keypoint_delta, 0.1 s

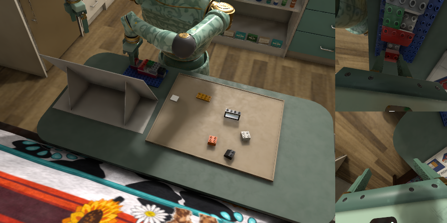R -393 775 1168, 0 100 0, 64 0 -77, 110. L -142 907 1074, 0 100 1, -39 0 -92, 31. Base. Camera 957, 2 77 64, 100 -2 0

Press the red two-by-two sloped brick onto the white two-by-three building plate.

R500500500 L500503500511499528487499471
